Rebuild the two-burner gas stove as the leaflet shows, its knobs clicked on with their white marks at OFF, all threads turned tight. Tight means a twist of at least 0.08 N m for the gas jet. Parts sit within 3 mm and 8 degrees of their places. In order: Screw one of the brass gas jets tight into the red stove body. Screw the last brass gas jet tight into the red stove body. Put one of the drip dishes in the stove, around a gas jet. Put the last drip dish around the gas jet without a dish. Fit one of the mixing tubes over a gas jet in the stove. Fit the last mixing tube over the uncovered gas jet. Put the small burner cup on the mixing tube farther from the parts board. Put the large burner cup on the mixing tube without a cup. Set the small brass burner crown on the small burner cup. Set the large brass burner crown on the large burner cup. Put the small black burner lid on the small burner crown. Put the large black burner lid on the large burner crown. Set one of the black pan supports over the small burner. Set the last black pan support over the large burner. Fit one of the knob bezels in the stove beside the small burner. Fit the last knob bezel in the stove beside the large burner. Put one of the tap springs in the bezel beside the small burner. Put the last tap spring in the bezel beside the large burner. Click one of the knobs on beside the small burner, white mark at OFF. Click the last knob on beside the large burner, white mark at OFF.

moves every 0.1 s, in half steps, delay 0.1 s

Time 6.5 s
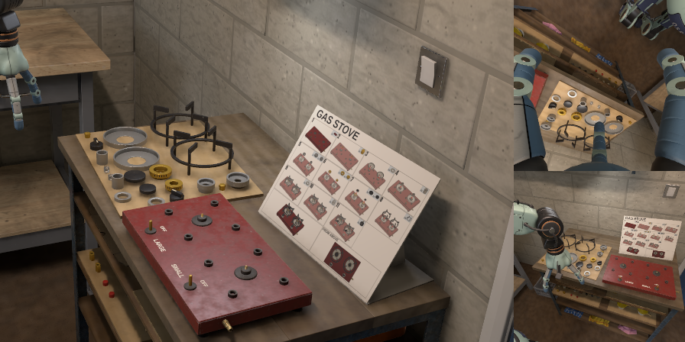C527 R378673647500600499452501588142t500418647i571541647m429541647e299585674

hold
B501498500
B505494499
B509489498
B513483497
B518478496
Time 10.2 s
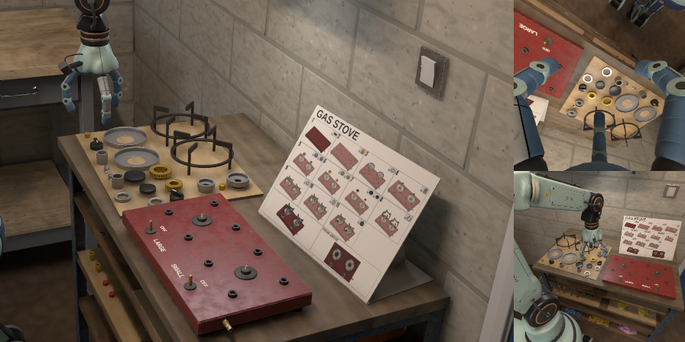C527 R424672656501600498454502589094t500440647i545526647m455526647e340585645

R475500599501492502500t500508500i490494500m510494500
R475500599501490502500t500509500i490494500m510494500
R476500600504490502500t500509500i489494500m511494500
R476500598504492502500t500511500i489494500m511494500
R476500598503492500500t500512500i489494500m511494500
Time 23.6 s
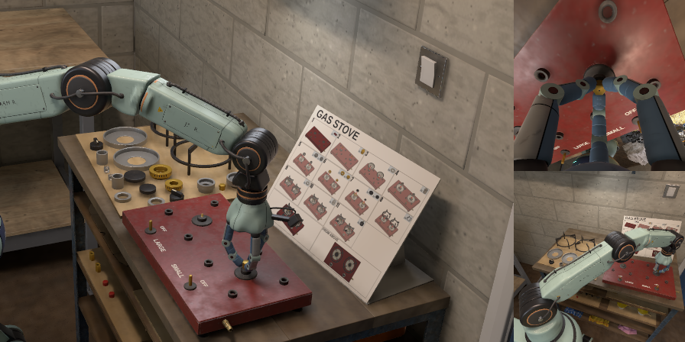C527 R510725590500600500419500441010t500487646i511507646m488507646e430646618

R502500499500608500500
R500500500498598501500
R500500500498562501500
R500500500500522500500
hold
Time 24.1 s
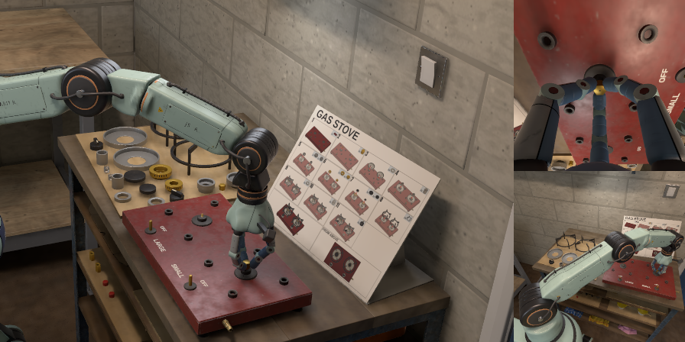C527 R510725590500600499401500515010t500488646i511507646m488507647e430646618

hold
R500500500500498500500t500505498i493496497m507496497
R500500500500492500500t500499500i499500500m501500500
R500500500500476500500t500498500i502501500m498501500
R502502499500456500500t500496500i503502500m497502500
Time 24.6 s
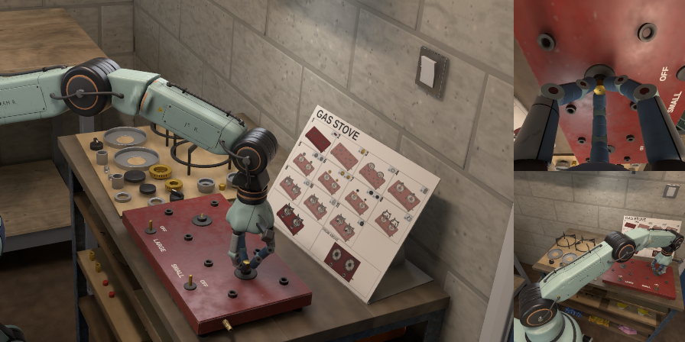C527 R510725590500600500401500511013t500486647i512508647m487507647e430646618

R502502499500426500500t500494499i505503499m495503499
R499500498500402500500t500495500i505502500
R497500500499392498500i503501500
R500500500499392498500
R501500502500392500500t500499500
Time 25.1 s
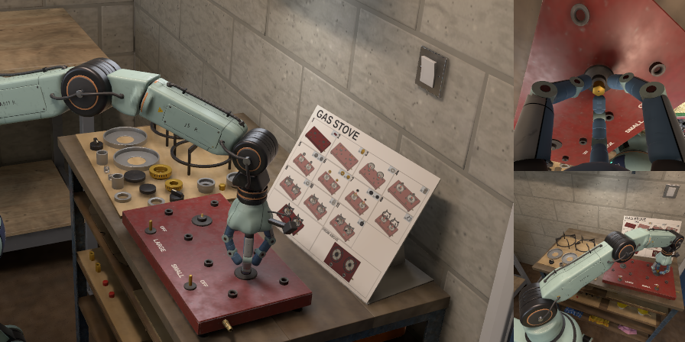C527 R510725590500600499424500435025t500480646i517510646m482510646e430645618

R500500500500392500500
R500500500500392500500
R500498500500392500500
R500500500500394500500
R500500500500392500500
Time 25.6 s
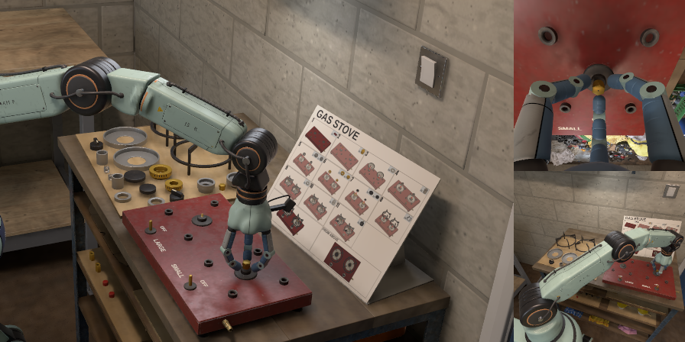C527 R510725590500600499517499401025t500479646i517510646m482510646e430645618

R500500500500392500500
R500500500500392500500
R500500500500390500500
R500500500500392500500
R500500500498392501500
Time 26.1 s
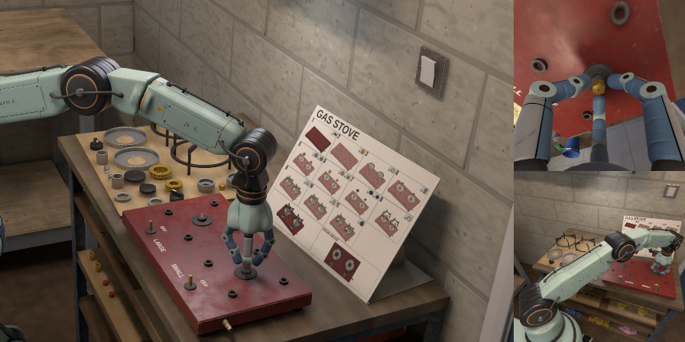C527 R510725590501600500593499464025t500479646i517510646m482510646e430646618

R500500500498392501500
R500500500500392500500
R500500500500392500500
R500500500500390500500
R500500500500390500500
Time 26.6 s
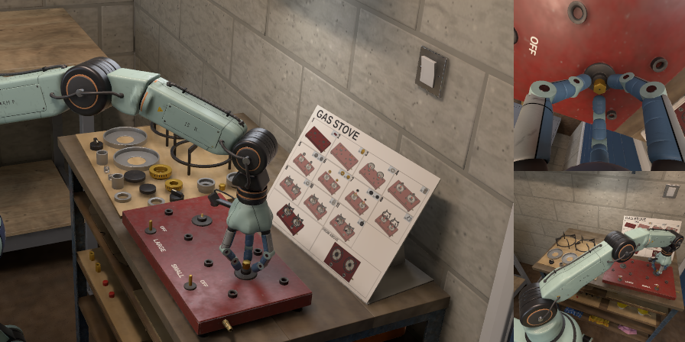C527 R510725590500600499579500562025t500479646i517510646m482510646e430646618

R500500500500392500500
R500500500500392500500
R500500500500392500500
R500500500500396500500
R500500500500422500500
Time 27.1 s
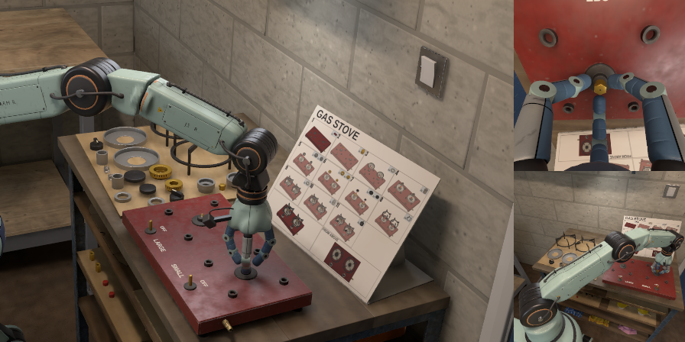C527 R510725590500600500487500599025t500479646i517510646m482510646e430646618

R501502502500452500500
R500502503500476500500
hold
hold
hold
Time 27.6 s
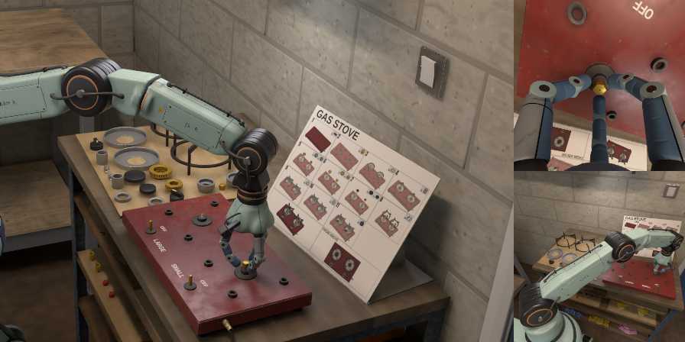C527 R510725590500600500457500590025t500479646i517510646m482510646e430646618

R502500499499502498500t500504500i496498500m504498500
R502500499499504498500
R500498500500508500500t500504500i496497500
R500498500500510500500t500504500i496497500m504498500
R500500500500522500500t500504500i496497500m504498500
R500500500500540500500t500504500i500500499m504498500
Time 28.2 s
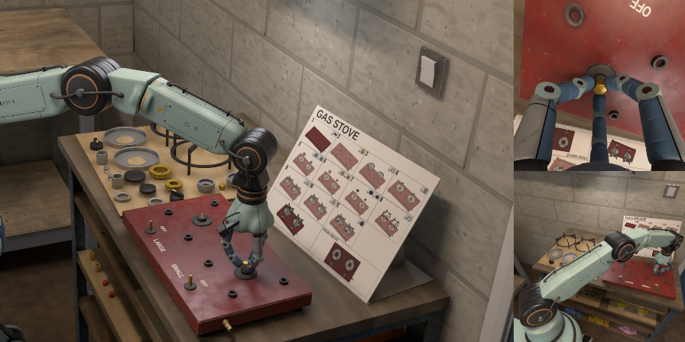C527 R510725590501600499464501593015t500485646i514508647m486508646e430645619

R500500500500566500500t500499500i500500499m504498500
R500502500500590500500t500503498i494497497m503498498
R500502500501600502500t500507497i488494495m507494495
R500500500501602502500t500511495i483492492m511492492
R500500500500604500500t500511495m512492493
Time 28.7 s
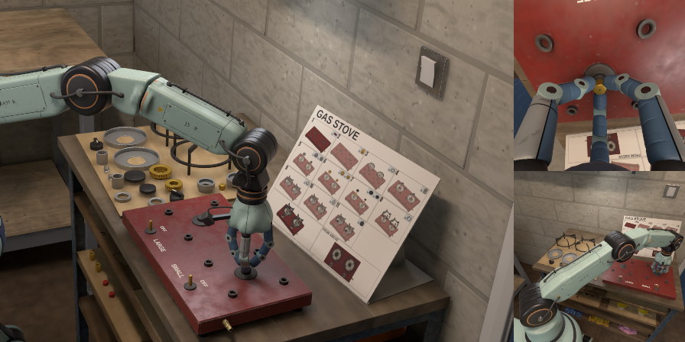C527 R510725590500600499537501593011t500486646i513506647m489507646e430646618

R500500500500604500500
R500500500500602500500i486493492
R500500500500602500500
R500500500500602500500
R500500500500602500500
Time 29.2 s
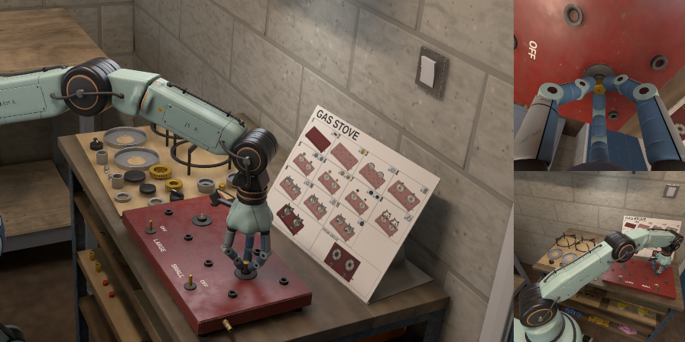C527 R510725590500600499598500520011t500487646i512507646m489506646e430646618

R501500502500602500500
R501500502500604500500
R500500500500602500500
R500498500500600500500t500511494i488492493
R503498500499602498500
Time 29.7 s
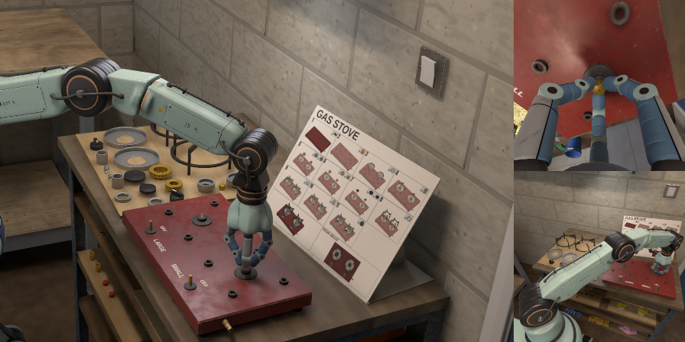C527 R510725590500600499572500430011t500487646i511507646m488506646e430646618

R503500500499604498500
R501498502500604500500
R501498502502602499500
R502500499500602500500
R502498499500602500500
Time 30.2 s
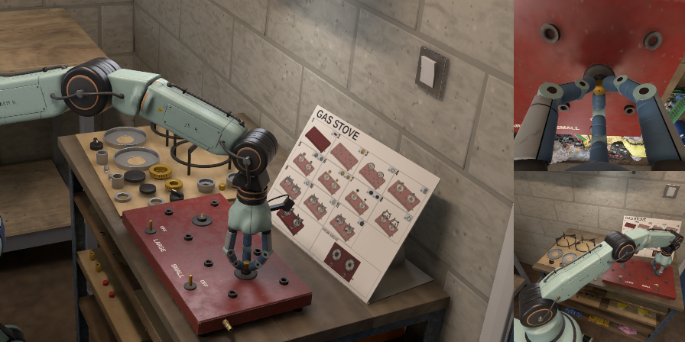C527 R510725590500600500481500402011t500487646i511507646m488506646e430646618

R503498500499602498500
R502498499499604498500m514493492
R502498499500602500500
R502498499500604500500
R502498499500604500500
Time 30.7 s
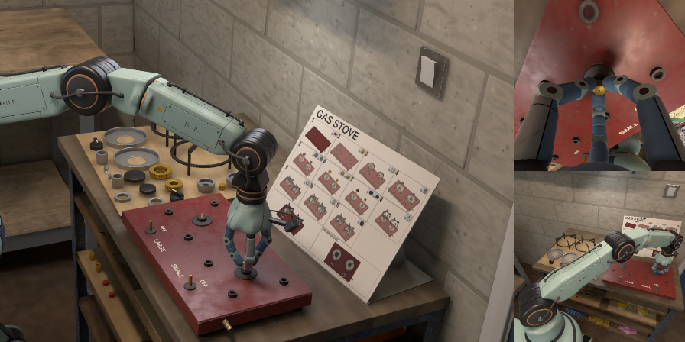C527 R510725590500600499408500461011t500487646i511507646m488507646e430646618

R502498499500594500500
R502498499500560500500
R500498500499520498500
hold
R502498499500500500500t500508496i490492494m511493493
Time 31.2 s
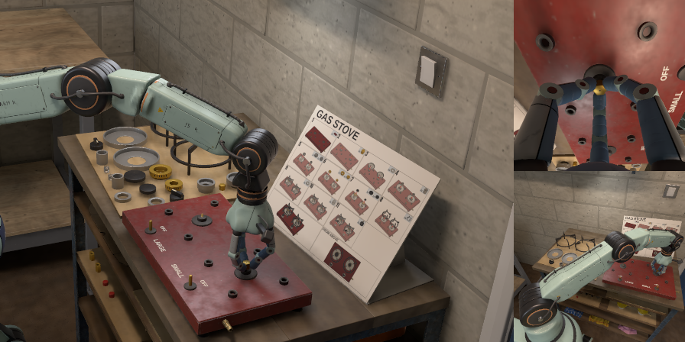C527 R510725590500600499401500516011t500487646i512507647m489507646e430645619

Rt500507497i492493496m509494495
Ri491493495m510494494
Rt500506497i493494496m508495495
R502500499500498500500t500502499i497498499m503498499
R502500499500492500500t500499500i501500500m499500500
R500498500500474500500t500497500i503501500m497501500
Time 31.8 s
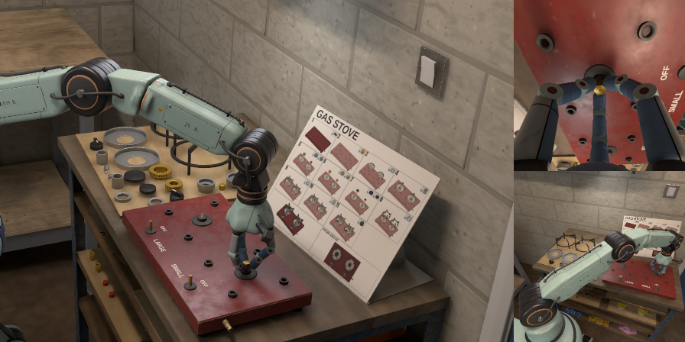C527 R510725590500600499401500515012t500487646i513507647m488507647e430646618

R500500500500454500500t500495500i504502500m496502500
R500500500500430500500t500494500i505503499m495503499
R500500500500408500500t500496500i503502499m497502500
R500500500500400500500
R500502500500396500500
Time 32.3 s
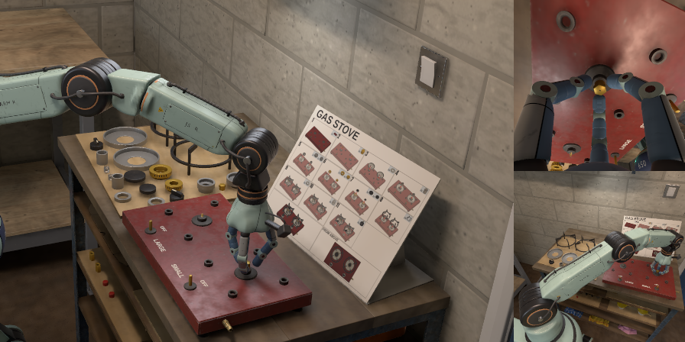C527 R510725590500600499411500454024t500480646i518510646m483510646e430646618

R500502500500396500500
R500500500500396500500
R500498500500398500500
R500500500500398500500
R500500500500398500500
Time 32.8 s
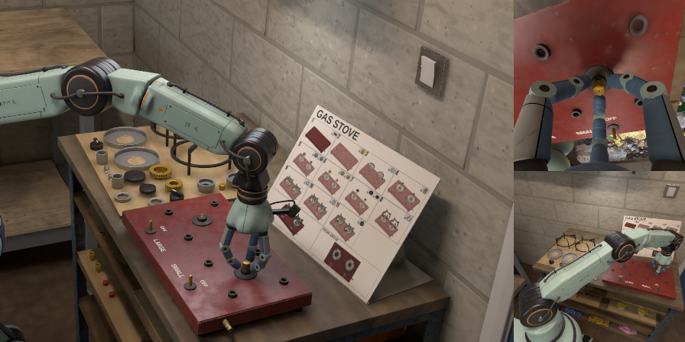C527 R510725590500600499489499401025t500480646i518510646m482510646e430646619

R500500500500396500500
R500500500500396500500
R500500500500398500500
R500500500501396502500
R500500500501396502500
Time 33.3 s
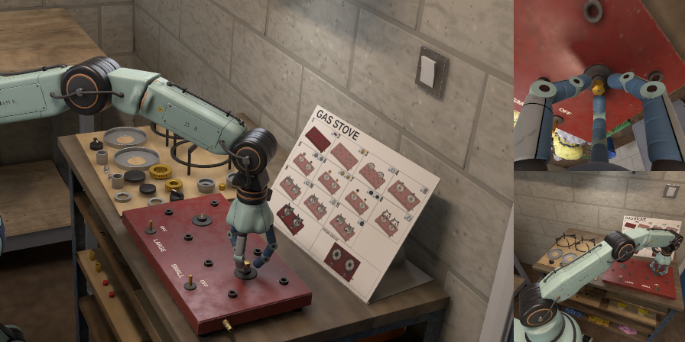C527 R511725590501600499577499436025t500480646i518510646m482510646e430646618

R500500500500398500500
R499500498500398500500
R500500500500396500500
R500500500500398500500
R500500500500396500500
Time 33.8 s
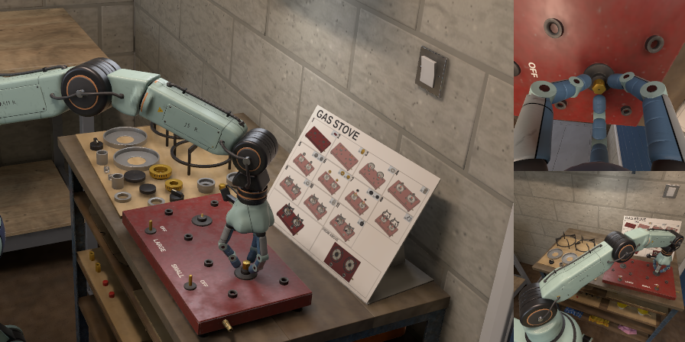C527 R510725590500600500596500528025t500480646i518510646m482510646e430646618

R500500500500396500500
R500500500500396500500
R500500500499396498500
R500500500499396498500
R500500500500396500500
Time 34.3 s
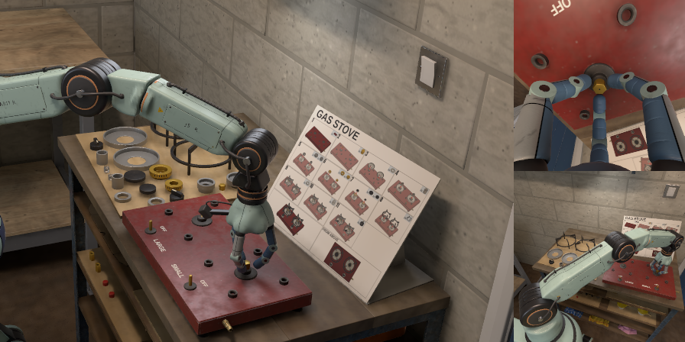C527 R510725590501600499529500596025t500480646i518510646m482510646e430645618

R500500500500398500500
R500500500500404500500
R500500500500440500500
R500500500
hold
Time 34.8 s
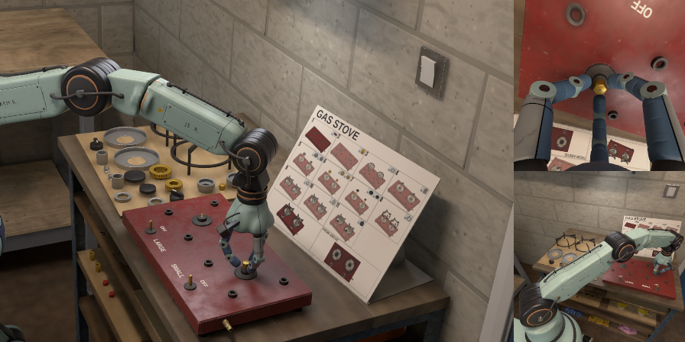C527 R510725590500600500456500590025t500480646i518510646m482510646e430646618

hold
Rt500504500i496498500m504498500
R500500500500504500500
R500500500500508500500t500504500m504497500
R500500500500512500500t500504500i496498500m504497500
R500500500500522500500t500504500i496498500m504497500
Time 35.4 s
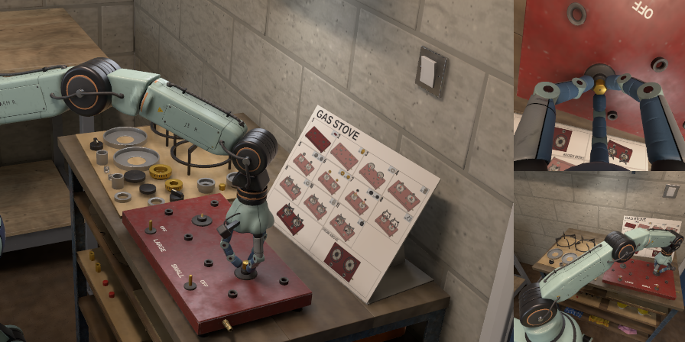C527 R510725590500600500460500591016t500484646i514508646m486508647e430646618

R500500500500538500500t500504500i498499500m505498500
R500500500500566500500t500501499i497498498m503498498
R500500500500592500500t500505497i491496495m508495495
R500500500500600500500t500509495i486493493m513492492
R500500500500602500500t500510495i486493492m513492492
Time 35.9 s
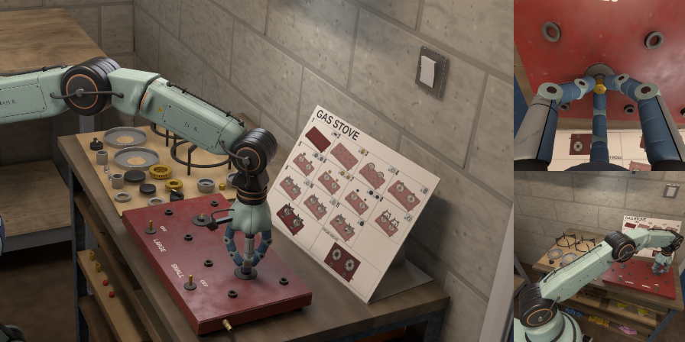C527 R510725590501600499518500598012t500486646i513507646m489507647e430645618

R500498500500602500500
R500498500500604500500
R500498500500604500500i487494493
R500498500501602502500
R501498502501602502500
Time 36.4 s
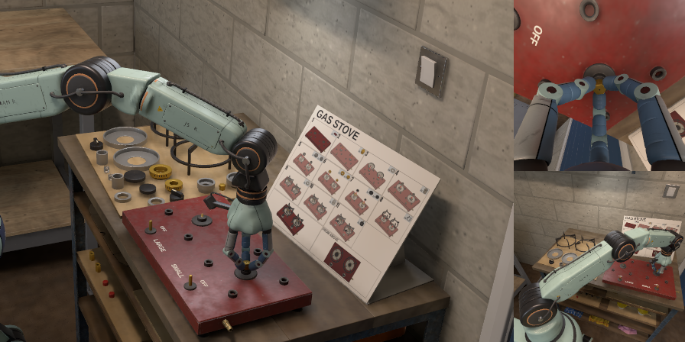C527 R510725590500600499592500540011t500486646i512506646m489506646e430646618

R501498502500602500500
R501498502499604498500
R501498502499602498500
R501498502502604499500
R501498502502604499500
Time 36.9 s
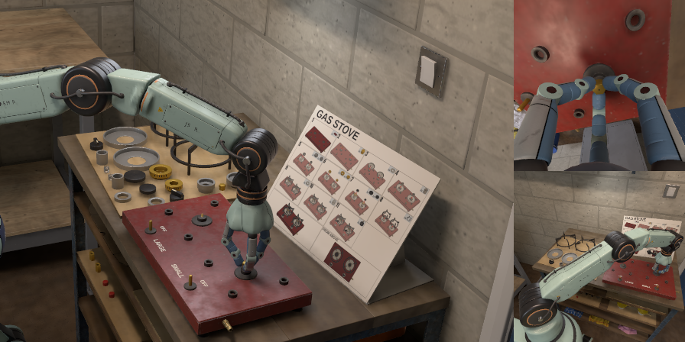C527 R510725590500600499584499446011t500486646i512506646m489506646e430646618

R501498502500604500500
R501498502500604500500
R503498500500602500500
R503498500500604500500
R503498500499604498500
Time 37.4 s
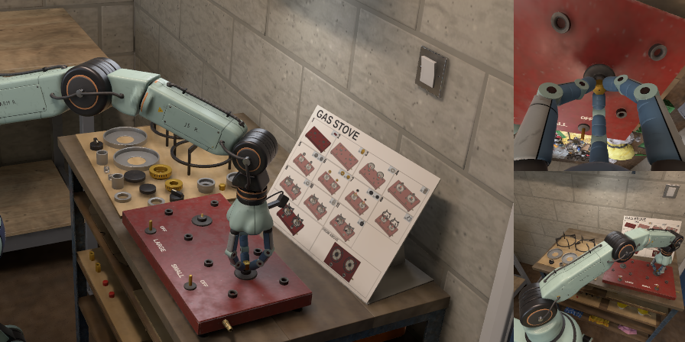C527 R510725590500600499502499400011t500486646i511507646m488506646e430646618

R501498502499602498500
R503498500500602500500
R502498499500604500500
R502498499499604498500
R502498499499602498500
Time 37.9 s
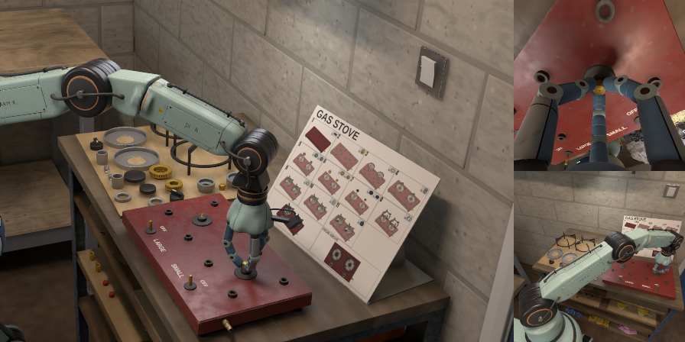C527 R510725590500600499417499444011t500487646i511507646m488506646e430646619

R502498499500602500500
R502498499500596500500
R500498500500560500500
hold
R502498499500502500500
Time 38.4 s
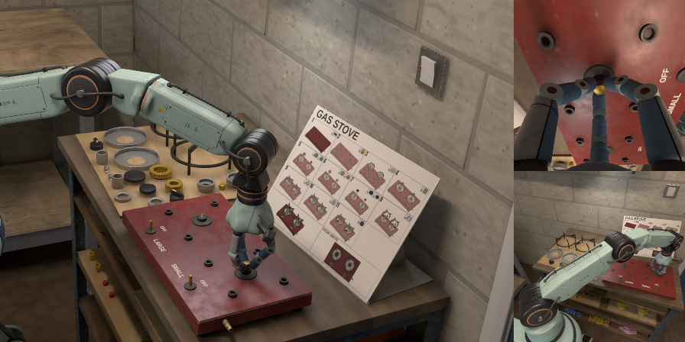C527 R510725590500600499401500515011t500487646i512507646m488506646e430646618

hold
hold
R500498500499498498500t500506497i491494495m510493494
R500498500499492498500t500502499i497498498m504498498
R500498500500476500500t500499500i501501500m499501500
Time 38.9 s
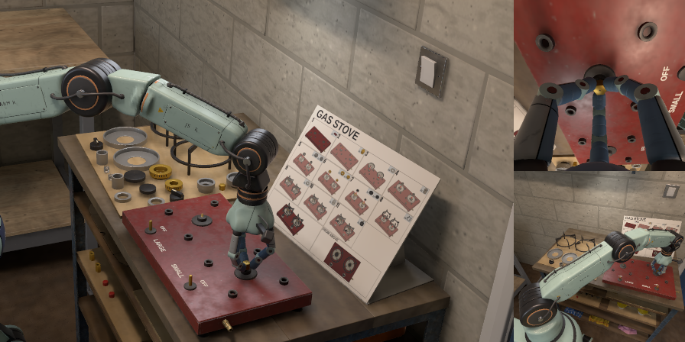C527 R510725590500600499401500514011t500487646i512507646m488506646e430645619

R502498499500456500500t500497500i503502500m497502500
R500498500500428500500t500495500i504502500m496503500
R500500500500408500500t500496500
R500500500500398500500m497502500
R500500500500398500500t500498500
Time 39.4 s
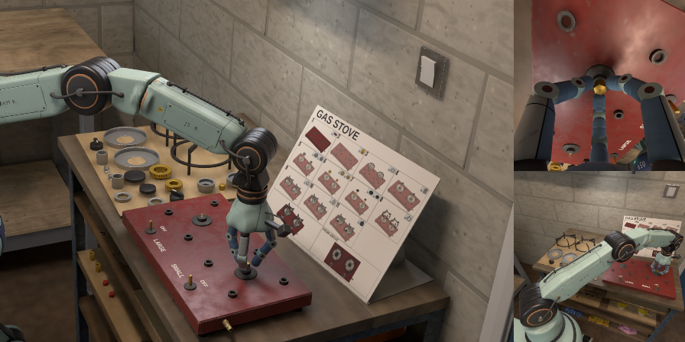C527 R511725590500600499411500454021t500482646i516510646m484509647e430646619

R500500500500398500500i501500500
R500500500500396500500i501500500
R500500500500396500500t500499501
R500500500500398500500i501500500
R500500500500398500500
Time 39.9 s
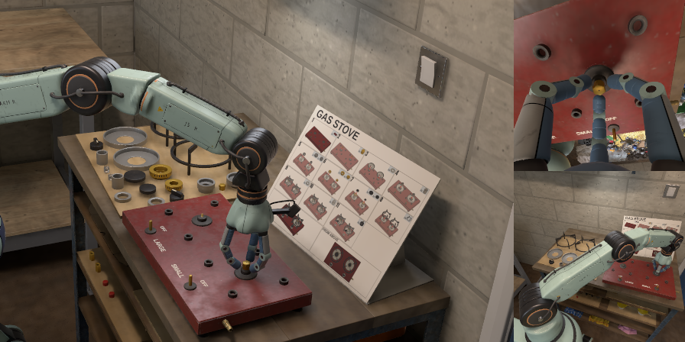C527 R511725590501600499489499401025t500480646i517510646m482510647e430646619

R500500500500398500500
R500500500500398500500
R499500498500398500500
R499500498500398500500
R500500500498398501500
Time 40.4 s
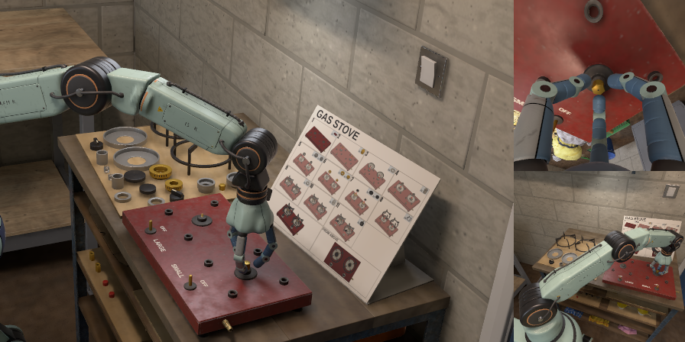C527 R510725590501600500577499436025t500480647i518510646m482510647e430645618

R500500500498398501500
R501500502500398500500
R500500500500398500500
R500500500500398500500
R500500500500398500500
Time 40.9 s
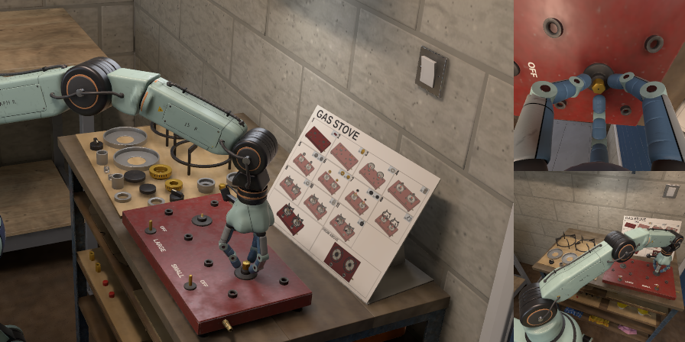C527 R510725590500600499596500528025t500480647i518510646m482510647e430646618

R500500500500396500500
R500500500500396500500
R500500500500398500500
R500500500500398500500
R500500500500396500500
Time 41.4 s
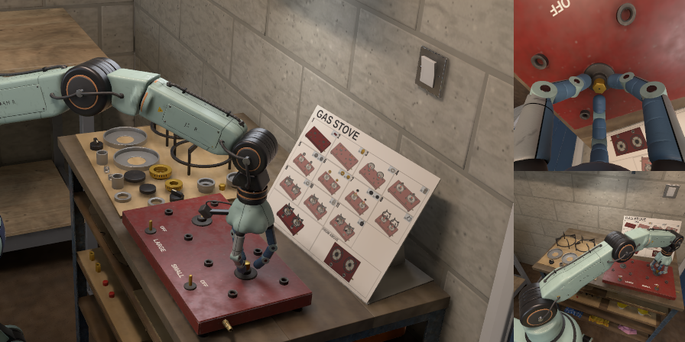C527 R511725590500600500530500595025t500480647i518510646m482510647e430646618

R500500500499396498500
R500502500499404498500
R500500500498442501500
R500500500498482501500
R500500500500496500500
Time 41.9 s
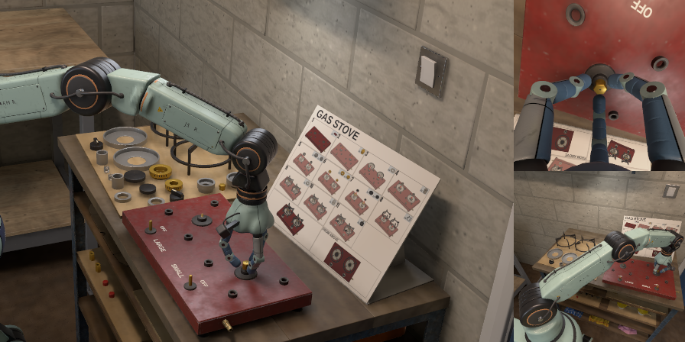C527 R511725590500600499457501590025t500480647i518510646m482510647e430646619

hold
hold
R500500500500504500500t500506500i496498500m505497500
hold
R500500500500506500500t500506500i496498500m505497500
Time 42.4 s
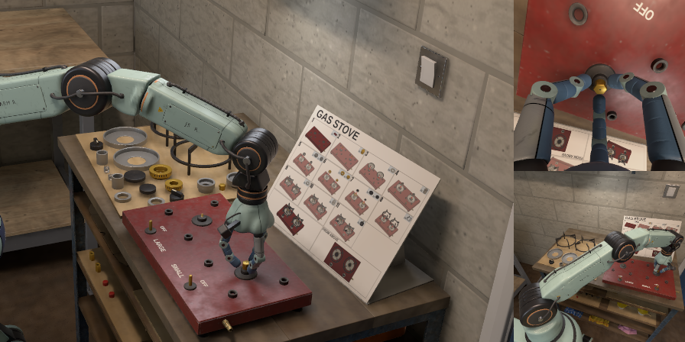C527 R510725590500600499457501590020t500483647i516509647m484509647e430646618

R500500500500512500500t500506500i496497500m505497500
R500500500500524500500t500506500i496497500m505497500
R500500500500538500500t500502499i499499499m502499499
R500502500500566500500t500506496i493497496m507496495
R500502500500590500500t500510494i488494493m512492492
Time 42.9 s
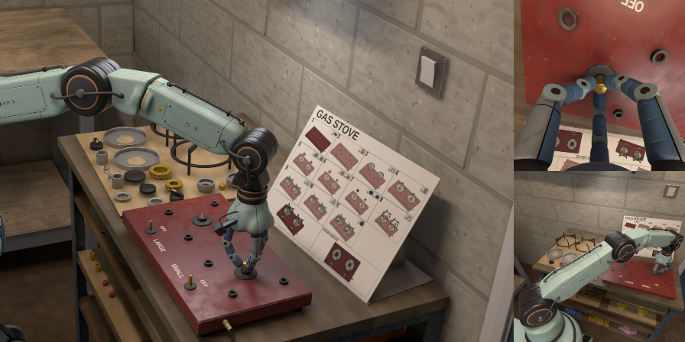C527 R510725590500600499481501598013t500487648i514507647m488508648e430646618

R498500501500600500500t500512494i485493492m514491492
R498498501500602500500t500511494m513491492
R501498502500602500500
R501498502500602500500i487494493
R501498502502604499500
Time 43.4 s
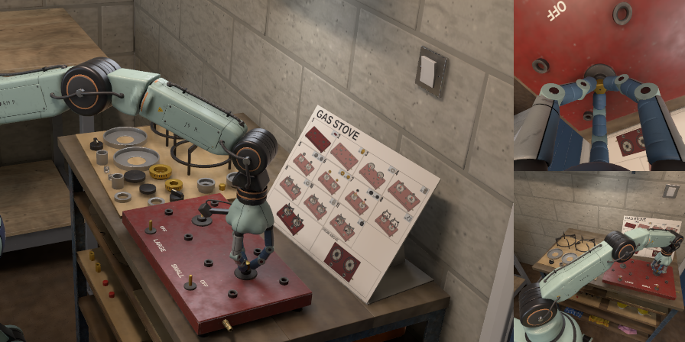C527 R510725590500600499569501572011t500487647i513507646m489506646e430646618

R501498502502604499500
R501498502500604500500
R501498502500604500500
R501498502500602500500
R503498500500604500500
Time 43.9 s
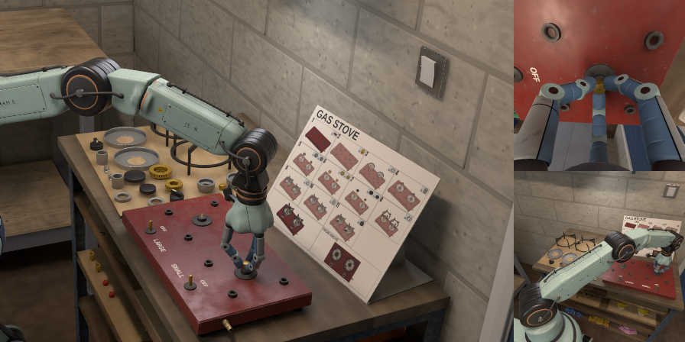C527 R510725590500600499598500482011t500487647i512507646m489506646e430646618

R503498500500604500500
R503498500499604498500
R503498500499602498500
R503498500502602499500
R503498500502604499500
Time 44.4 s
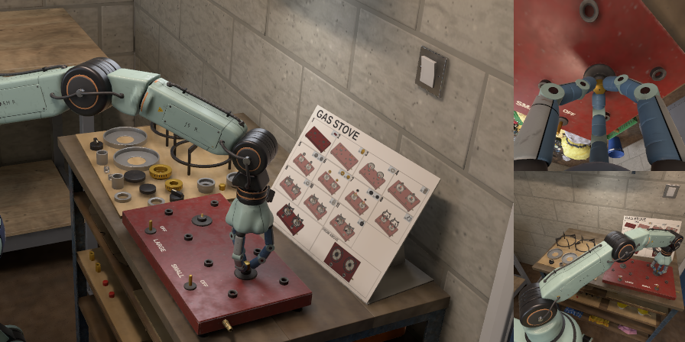C527 R510725590500600499539499408011t500487647i512507646m488506646e430646618

R503498500499602498500
R502498499499602498500
R502498499500604500500
R502498499500604500500
R502498499500602500500
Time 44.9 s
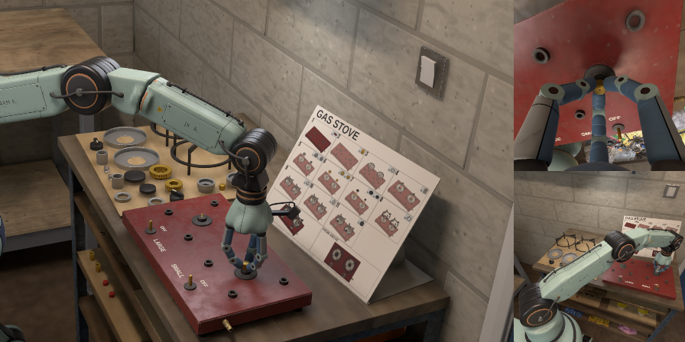C527 R510726590500600500446500416010t500487646i512507646m488506647e430646619

R502498499500602500500i489493493
R502498499500604500500
R502498499500604500500
R502498499500594500500
R500498500500560500500
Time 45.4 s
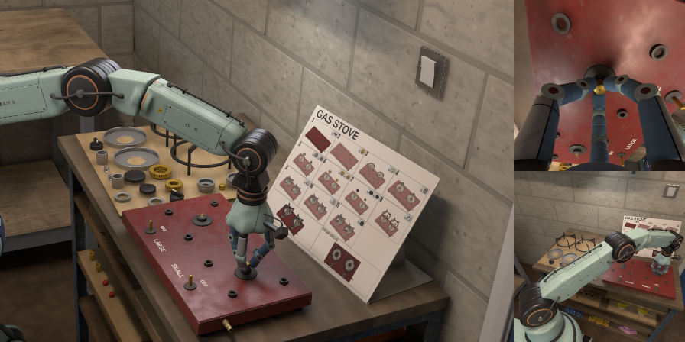C527 R510725590500600500400500498011t500488646i512507646m488506647e430646618

hold
hold
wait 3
R499496498
hold
hold
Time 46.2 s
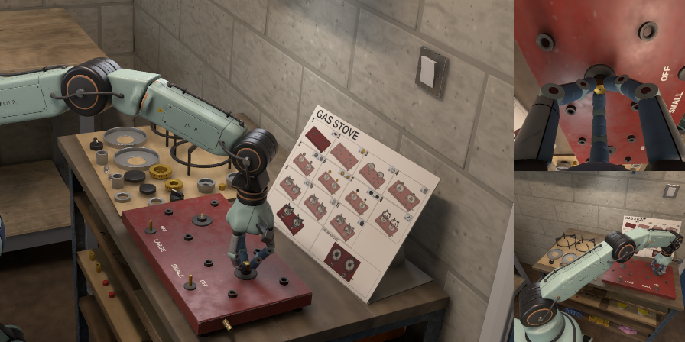C527 R510725590500600500401500515011t500488646i512507646m488506646e430646618

Rt500505498i494496497m507496497
R500496500497494500500t500499500i499500500m501500500
R500496500497476500500t500498500i502501500m498501500
R500498500500454500500t500496499i504502499m497502499
R500500500501430502500t500494500i506503500m495503499
R500500500500410500500i504502500
